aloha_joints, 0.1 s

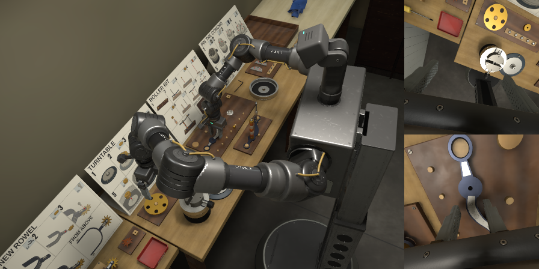R joints 85 20 -125 81 -53 1 -107, 547 -215 890, -1 0 -100, 99 -17 -1, 40. L joints 128 33 -128 95 -72 30 147, 549 315 1230, 0 0 -100, 0 -100 0, 110. Torso joints 878. Base. Camera 34 868 2261, 32 -58 -75, -93 -36 -12
[2.232, 0.571, -2.229, 1.660, -1.261, 0.519, 2.557, 1.00, 1.488, 0.341, -2.185, 1.408, -0.931, 0.023, -1.872, 0.36, 0.878, 0.000, 0.000, 0.000]

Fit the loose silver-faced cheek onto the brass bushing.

[2.233, 0.572, -2.229, 1.662, -1.261, 0.518, 2.558, 1.00, 1.460, 0.333, -2.191, 1.378, -0.911, 0.015, -1.886, 0.36, 0.878, 0.000, 0.000, 0.000]
